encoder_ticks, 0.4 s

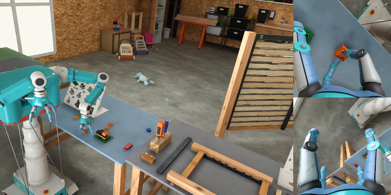R joints 96 45 -51 87 102 -115 -23, 458 -155 422, 0 0 -100, 0 100 0, 126, tips 0 -73 123, 72 0 123, 0 72 123, -72 0 123. L joints 61 66 -91 127 -118 66 -15, 310 266 29, 0 -1 -100, -9 -100 1, 19, tips 0 16 123, 95 0 109, 0 -16 123, -96 0 109. Torso joints 432. Base. Camera 1476 -740 1129, -47 76 -45, 82 57 10
3144,2562,1462,3041,3208,736,1788,126,0,-73,123,72,0,123,0,72,123,-72,0,123,2742,2798,1010,3495,709,2799,1875,19,0,16,123,95,0,109,0,-16,123,-96,0,109,432,0,0,2048

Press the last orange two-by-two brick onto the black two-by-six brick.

3145,2562,1463,3041,3208,736,1788,126,0,-73,123,72,0,123,0,72,123,-72,0,123,2747,2804,1013,3502,716,2804,1876,4,0,8,119,87,0,116,0,-3,117,-86,0,116,432,0,0,2048
